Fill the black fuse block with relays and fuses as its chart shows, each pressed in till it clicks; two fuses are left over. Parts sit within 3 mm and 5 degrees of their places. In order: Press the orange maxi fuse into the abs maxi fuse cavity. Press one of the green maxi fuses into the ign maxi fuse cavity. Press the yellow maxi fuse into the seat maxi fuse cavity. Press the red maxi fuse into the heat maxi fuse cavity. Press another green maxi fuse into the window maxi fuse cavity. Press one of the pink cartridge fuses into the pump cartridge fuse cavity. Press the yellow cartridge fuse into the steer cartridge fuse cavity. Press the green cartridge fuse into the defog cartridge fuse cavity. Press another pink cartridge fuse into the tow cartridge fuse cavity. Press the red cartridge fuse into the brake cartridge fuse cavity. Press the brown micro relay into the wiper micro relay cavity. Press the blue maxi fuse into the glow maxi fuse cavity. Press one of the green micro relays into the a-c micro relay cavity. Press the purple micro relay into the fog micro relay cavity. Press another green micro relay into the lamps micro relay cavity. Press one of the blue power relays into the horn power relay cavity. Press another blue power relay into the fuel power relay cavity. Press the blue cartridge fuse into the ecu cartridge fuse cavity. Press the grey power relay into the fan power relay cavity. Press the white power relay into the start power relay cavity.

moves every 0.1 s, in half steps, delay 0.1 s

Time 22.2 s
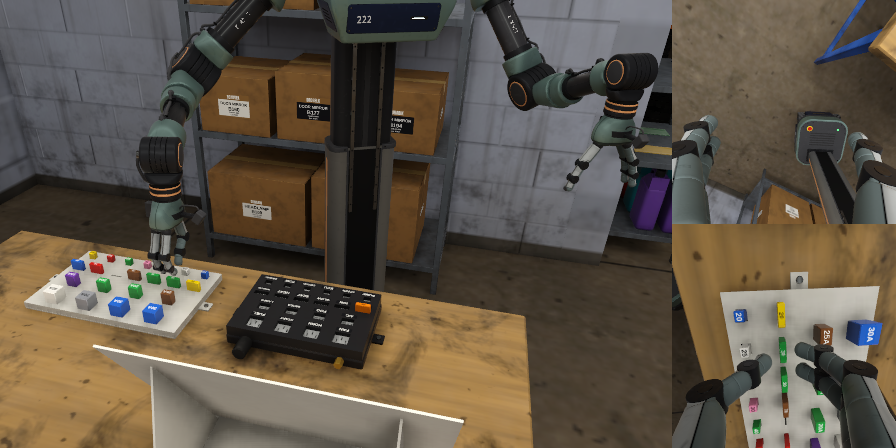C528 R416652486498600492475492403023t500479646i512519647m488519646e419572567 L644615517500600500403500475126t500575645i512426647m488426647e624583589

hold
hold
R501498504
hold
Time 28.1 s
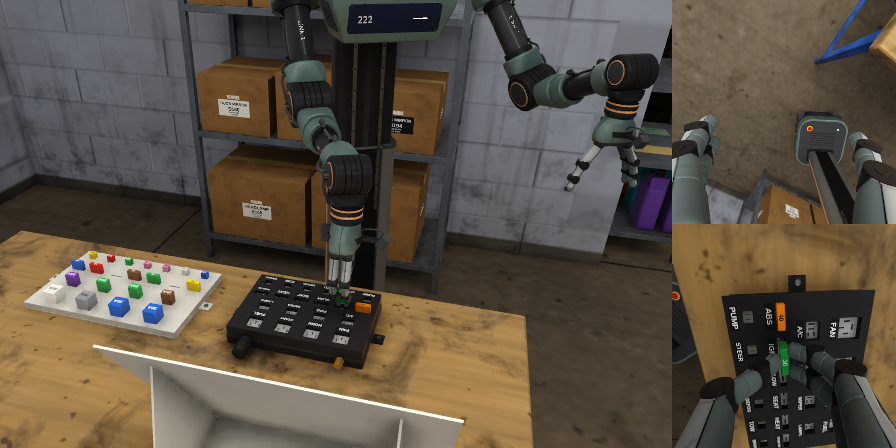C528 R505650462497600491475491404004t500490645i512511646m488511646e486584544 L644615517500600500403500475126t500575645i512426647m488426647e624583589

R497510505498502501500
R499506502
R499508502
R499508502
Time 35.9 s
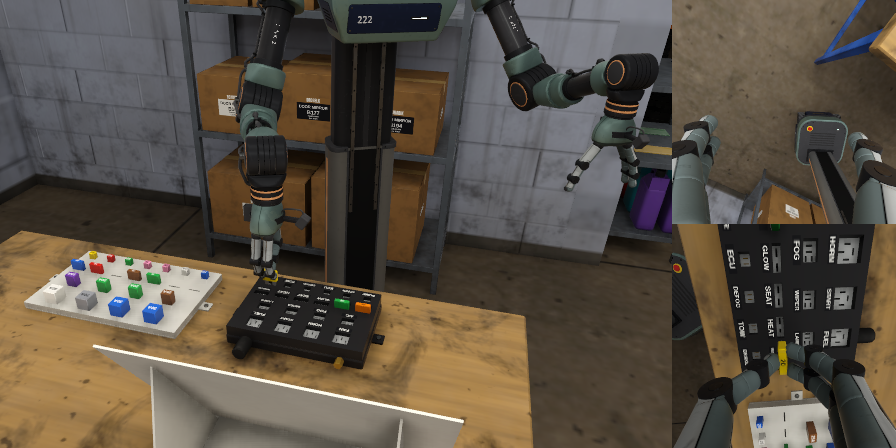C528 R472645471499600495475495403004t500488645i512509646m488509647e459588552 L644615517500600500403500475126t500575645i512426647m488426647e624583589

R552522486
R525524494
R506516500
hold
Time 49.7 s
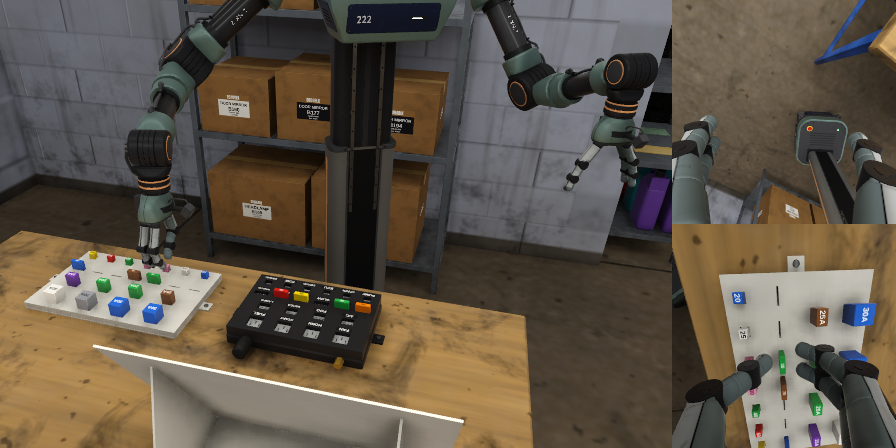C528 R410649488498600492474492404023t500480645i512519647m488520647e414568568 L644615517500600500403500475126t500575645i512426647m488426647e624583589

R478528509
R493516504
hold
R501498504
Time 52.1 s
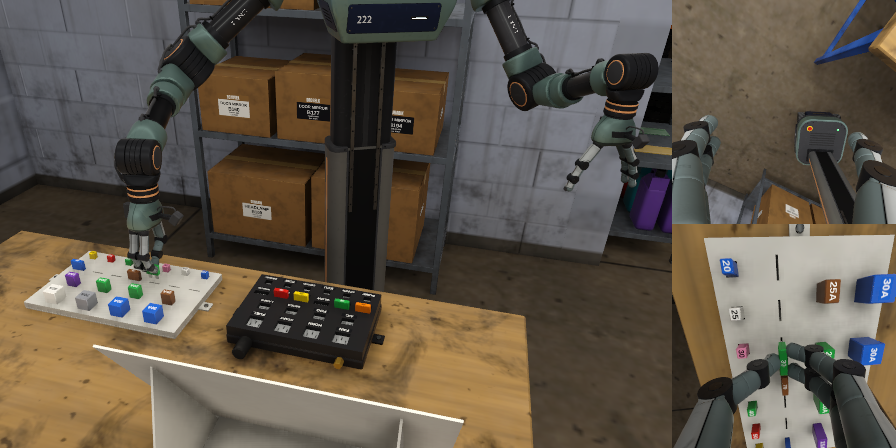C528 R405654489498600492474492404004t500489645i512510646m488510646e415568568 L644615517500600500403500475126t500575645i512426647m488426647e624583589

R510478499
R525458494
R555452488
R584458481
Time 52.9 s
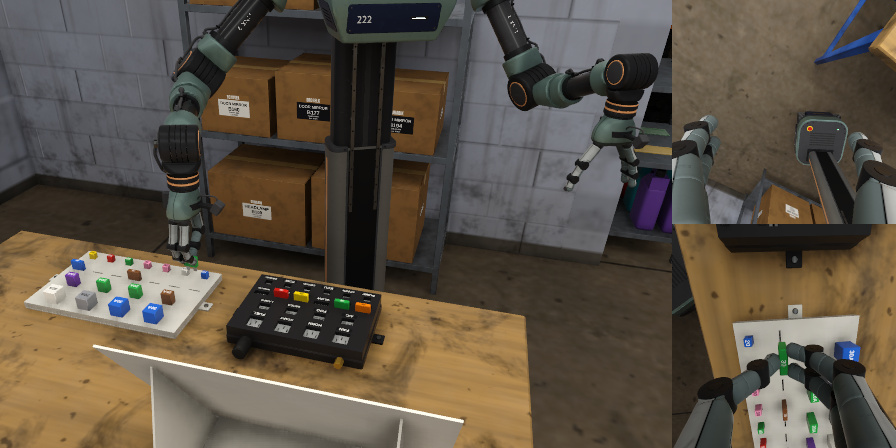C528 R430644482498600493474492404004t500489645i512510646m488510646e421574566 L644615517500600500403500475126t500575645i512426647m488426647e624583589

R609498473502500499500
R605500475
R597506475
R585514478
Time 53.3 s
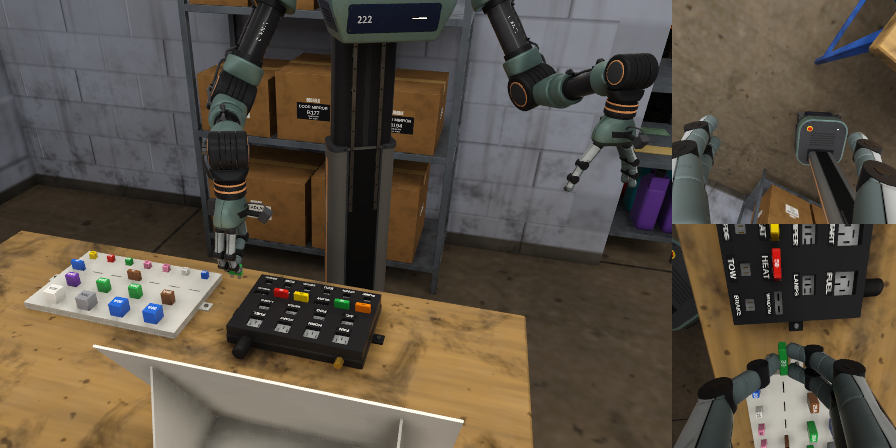C528 R454645476498600494474494404004t500489645i512510646m488510646e440584559 L644615517500600500403500475126t500575645i512426647m488426647e624583589

R559522486
R526526496
R506516500
R501504502
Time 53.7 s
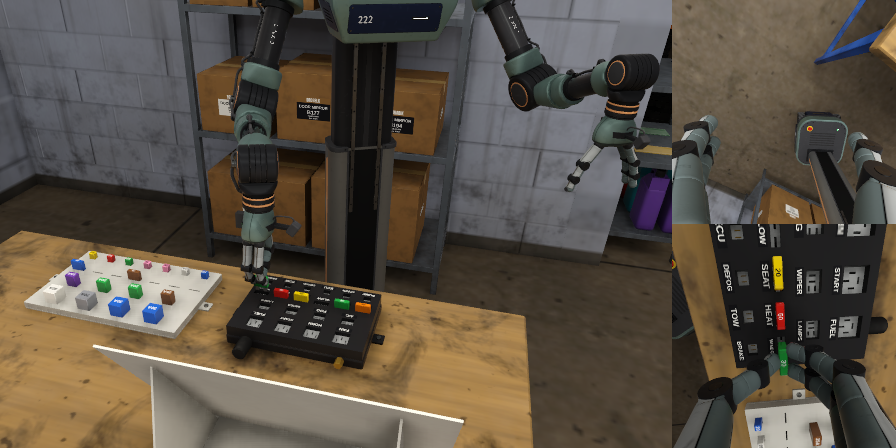C528 R465650473498600494474494404004t500489645i512510646m488510646e453588556 L644616517500600500403500475126t500575645i512426647m488426647e624583589

hold
hold
R501504502
R499512502
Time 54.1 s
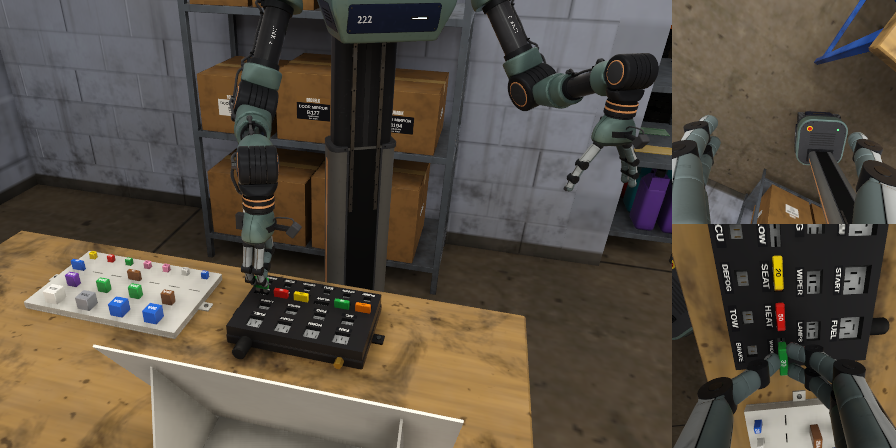C528 R465650473498600494474493404004t500489645i512510646m488510646e454588555 L644615517500600500403500475126t500575645i512426647m488426647e624583589

R499510502
R499506502
R499508502
R499508502
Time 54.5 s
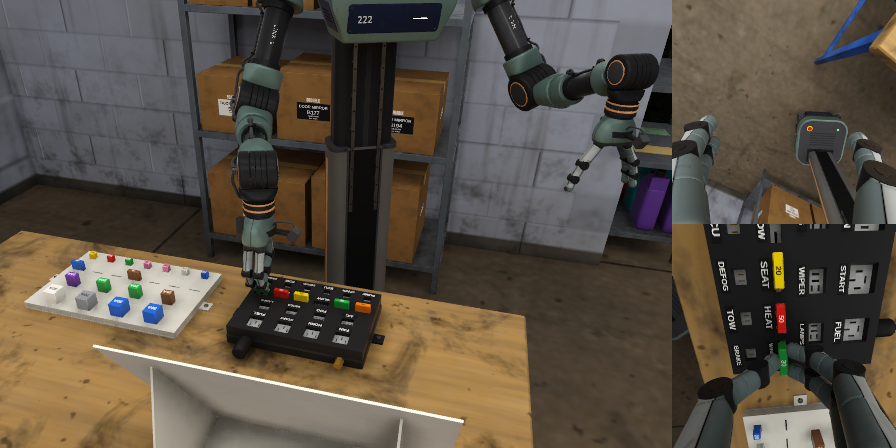C528 R465653473498600494474493404004t500489645i512510646m488510646e454588556 L644615517500600500403500475126t500575645i512426647m488426647e624583589

hold
R501504504
hold
R499502502
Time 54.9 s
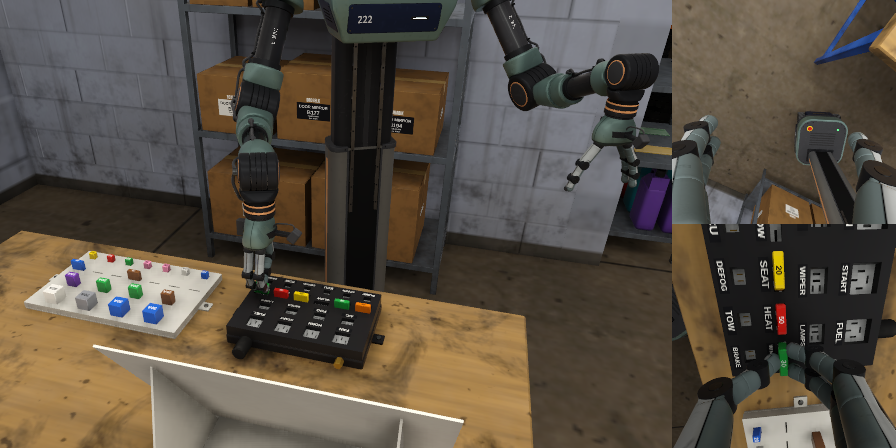C528 R465653473498600493475493404004t500489645i512510646m488510646e455588555 L644615517500600500403500475126t500575645i512426647m488426647e624583589

R499504502t500515493i500489495m500488495
R497512503t500521489i500484492m500483492
R497522505t500522489i500483492
R497524505
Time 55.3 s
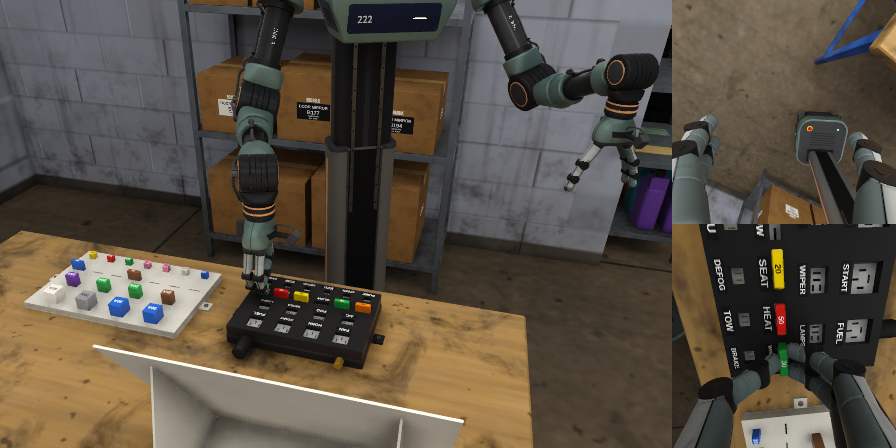C528 R465654473498600493474493404003t500489645i512509646m488509646e455588555 L644615517500600500403500475126t500575645i512426647m488426647e624583589

R496526507
hold
hold
R497508505t500516492i500487495m500487495
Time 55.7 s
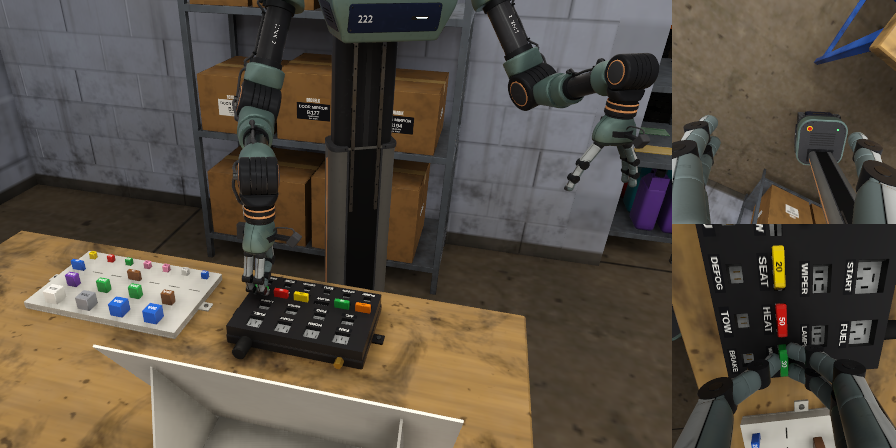C528 R465656473498600493475492404003t500490644i512510646m488509646e455588555 L644615517500600500403500475126t500575645i512426647m488426647e624583589

R499500502t500506498i500495499m500495499
R499496502t500499500i500501500m500501500
R499492502t500498500i500502500m500502500
R492478509500504500500t500497499i500503499m500503499
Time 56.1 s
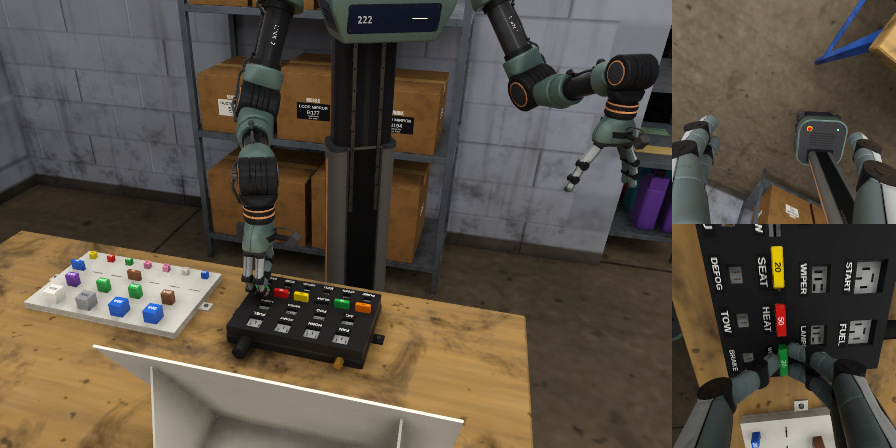C528 R464655473498600494474494404006t500487645i512511646m488511647e455588555 L644616516500600500403500475126t500575645i512426647m488426647e624583589

R479464515498508501500t500497499i500504499m500504499
R454462527498512501500t500493500i500507500m500507500
R430470538500514500500t500494501m500507501
R413480545498516501500i500505501
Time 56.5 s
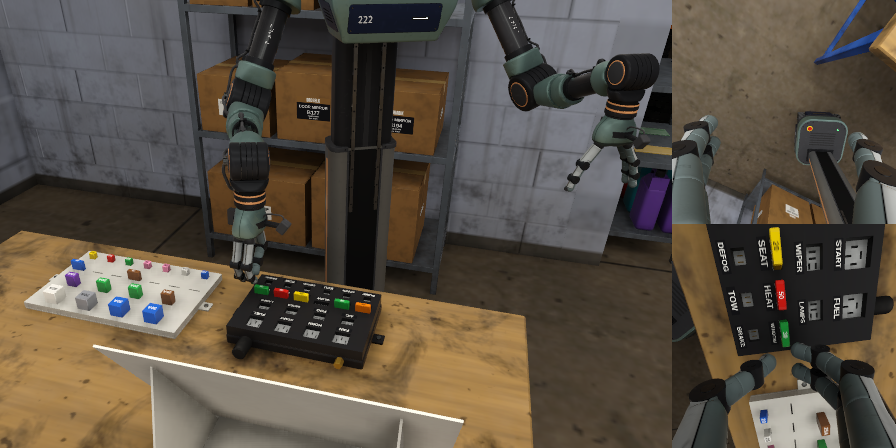C528 R458649477497600493468492406017t500482645i512516646m488516646e449588559 L644616517500600500403500475126t500575645i512426647m488426647e624583589

R410492548498516501500
R409496551500518500500t500499500
R411498550500518500500
R411498550498518501500
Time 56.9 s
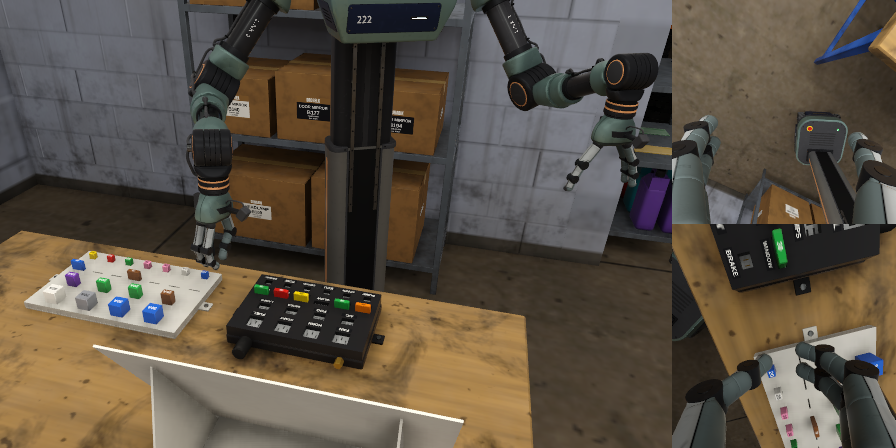C528 R438647487496600493456491411023t500480645i512520647m488519647e429581568 L644615517500600500403500475126t500575645i512426647m488426647e624583589

R411498550498518501500
R412502547498518501500
R414508547498516501500
R427524541498516501500
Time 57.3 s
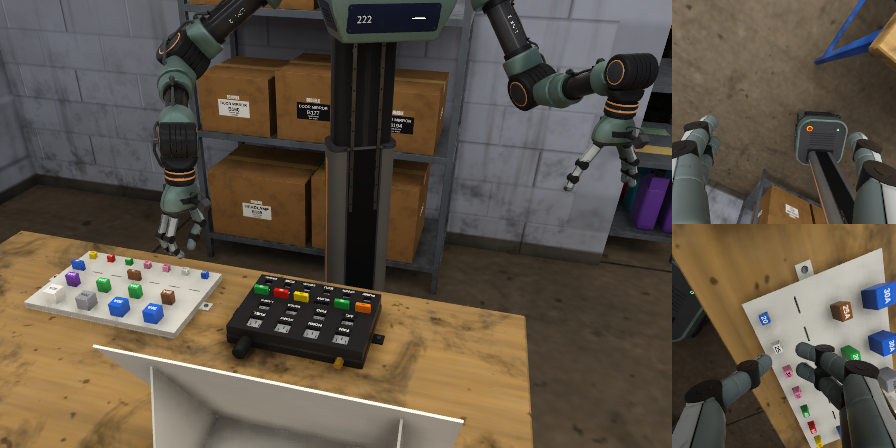C528 R418648497494599492444490417023t500479645i512520647m488520647e411566576 L644615517500600500403500475126t500575645i512426647m488426647e624583589

R443536532498514501500
R467538521500512500500
R486532510501510502500
R497516505499506502500
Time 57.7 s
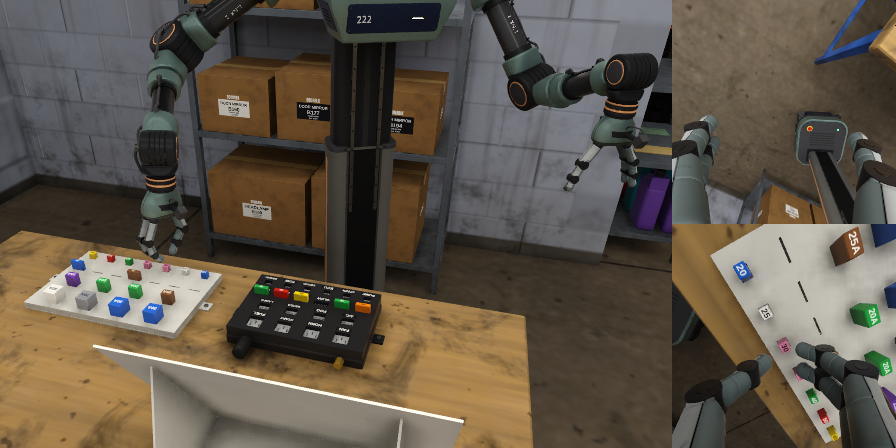C528 R408655502493599492437489423023t500479645i512520647m488520647e407561579 L644615517500600500403500475126t500575645i512426647m488426647e624583589

hold
R501498504500500500500
hold
R501500502t500504500i500496500m500496500
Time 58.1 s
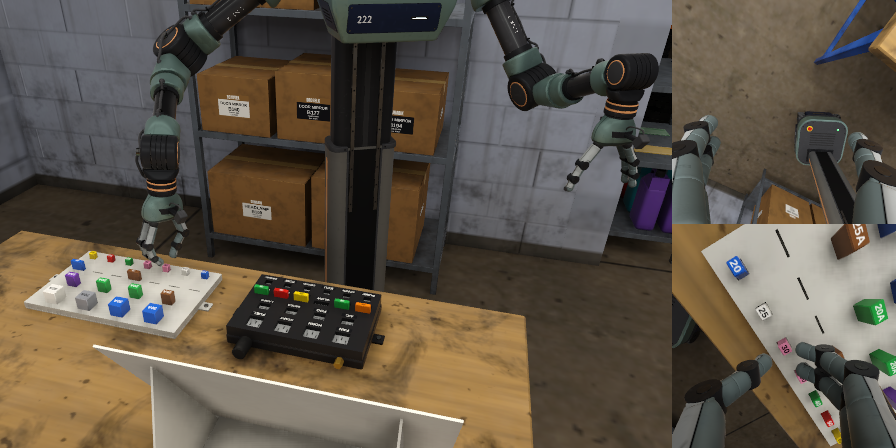C528 R407657503492599492435489425023t500479645i512520647m488520647e409563579 L644615517500600500403500475126t500575645i512426647m488426647e624583589

R502512499500502500500i500495500m500495500
R502526499500504500500t500504500i500495500m500495500
R504522499t500504500i500495500m500495500
R502512501t500504500i500495500m500495500
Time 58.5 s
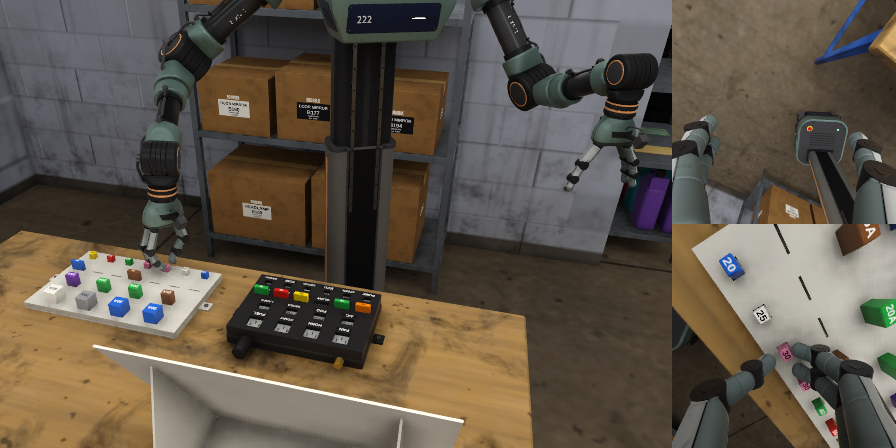C528 R408661503493599492434489426014t500483645i512515647m488515647e411567579 L644615517500600500403500475126t500575645i512426647m488426647e624583589

Rt500504500i500495500m500495500
Rt500504500i500495500m500495500
Rt500504500i500499500m500495500
Rt500499500m500495500
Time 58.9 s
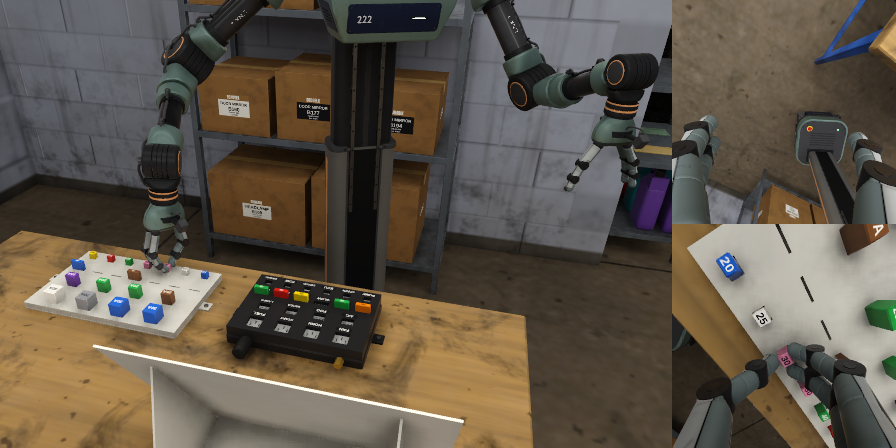C528 R408662502492599492434489426006t500487645i512511647m488509647e413568578 L644615517500600500403500475126t500575645i512426647m488426647e624583589

Rt500502499i500496498m500499499
Rt500506498i500491497m500496498
R501492502t500511496i500489496m500494497
R501484502t500511495i500489496m500493497
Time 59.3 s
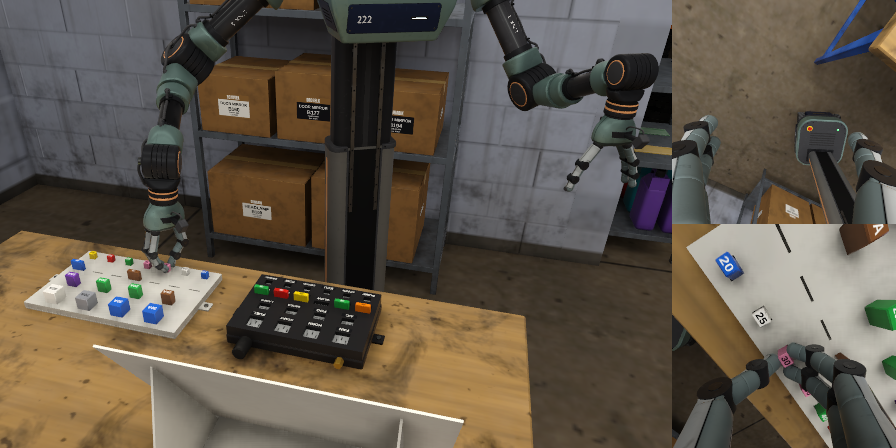C528 R408662502492599492434489426003t500489645i512511647m488506646e413568578 L644615517500600500403500475126t500575645i512426647m488426647e624583589

R501472502t500511495i500488495
R501468502t500507497i500491497m500498499
R501478502
Ri500490496
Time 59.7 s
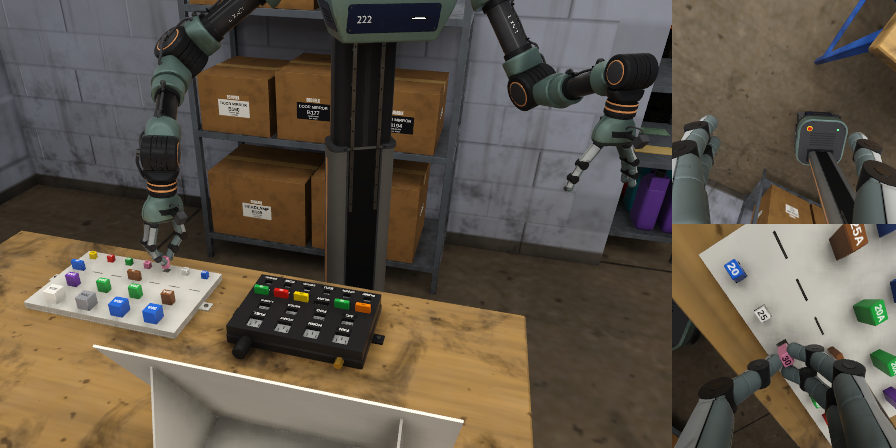C528 R408657502492599492434489426001t500490645i512511647m488505645e409564579 L644615517500600500403500475126t500575645i512426647m488426647e624583589

hold
hold
R508478500
R520458496
R545450491
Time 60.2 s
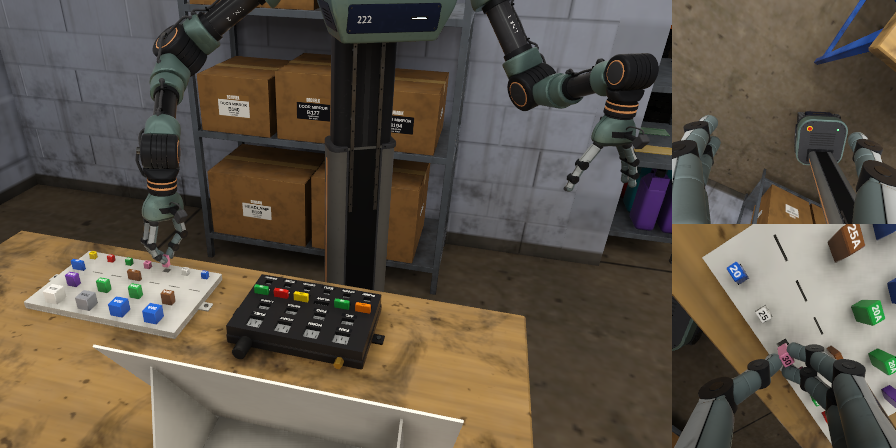C528 R408655502492599492434489426001t500490645i512511647m488505645e408562579 L644615517500600500403500475126t500575645i512426647m488426647e624583589

R572454482
R591468475
R600484472499500498500
R600494472
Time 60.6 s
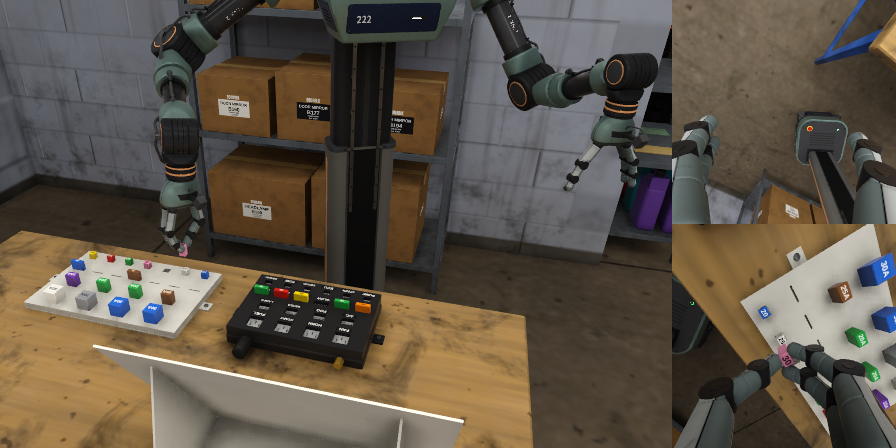C528 R422646498492599492434489426001t500490645i512511647m488505645e410564577 L644615517500600500403500475126t500575645i512426647m488426647e624583589

R602496471
R600498472
R603498473
R603498473499500498500
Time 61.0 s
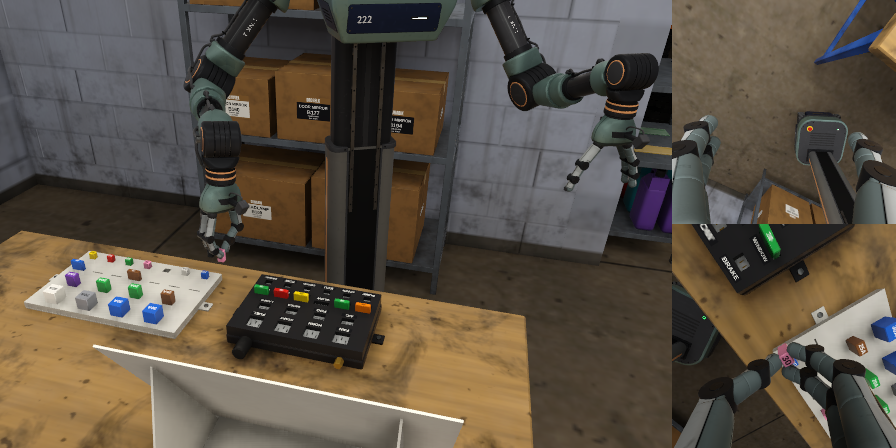C528 R444646491493599492434489426001t500490645i512511647m488505645e428581573 L644615517500600500403500475126t500575645i512426647m488426647e624583589

R602498471
R598498472
R601498474
R598498472498498499500
